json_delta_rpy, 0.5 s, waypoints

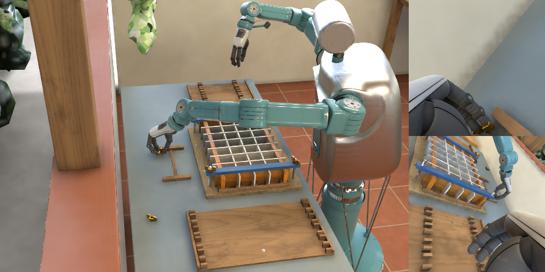R 464 -351 968, 0 0 -100, 41 91 0, 36, tips 15 21 124, 24 72 125, 6 72 125. L 728 140 823, 0 0 -100, -100 -2 0, 9, tips 16 -34 124, 24 -56 125, 6 -60 125. Base. Camera 439 1642 1933, 7 -82 -56, -100 -10 2

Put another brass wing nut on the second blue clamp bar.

{"right": {"position": {"x": -0.2, "y": 0.0, "z": 0.1}, "thumb": {"thumb_x": 0.1, "thumb_y": 0.1, "thumb_z": 0.0}, "index": {"index_x": 0.0, "index_y": 0.1, "index_z": 0.0}, "middle": {"middle_x": 0.0, "middle_y": -0.1, "middle_z": 0.0}}, "left": {"position": {"x": -22.2, "y": -28.3, "z": 91.5}, "rotation": {"roll": 0.0, "pitch": -0.4, "yaw": -1.4}, "grip": 0.00, "thumb": {"thumb_x": 1.0, "thumb_y": -10.8, "thumb_z": -2.8}, "index": {"index_x": -1.1, "index_y": 6.3, "index_z": -2.1}, "middle": {"middle_x": 0.3, "middle_y": 6.7, "middle_z": -2.5}}}
